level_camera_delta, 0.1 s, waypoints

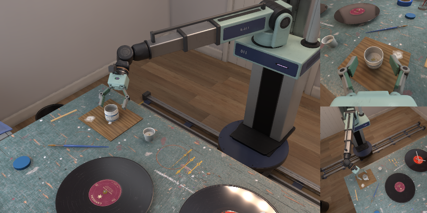R -214 829 1049, -19 50 -85, -97 0 22, 82. Camera 879, -2 62 78, 100 3 0

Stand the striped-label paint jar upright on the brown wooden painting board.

R507425530501500499500
